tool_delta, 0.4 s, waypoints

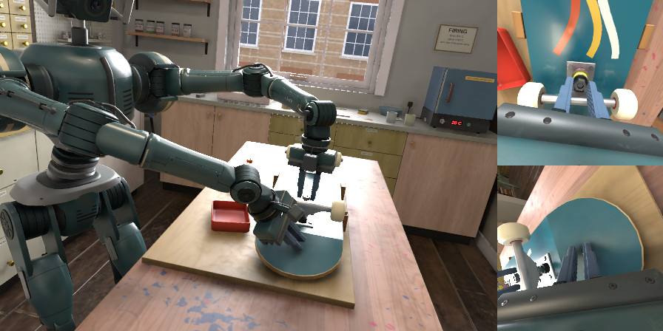R 154 422 736, 64 72 27, -32 57 -76, 11. L 185 362 874, 0 100 1, 94 1 -35, 23. Base. Camera 492, 3 32 95, 100 -10 0

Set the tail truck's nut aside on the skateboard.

R499502502500500500501 L500500501500499601500 B500500500
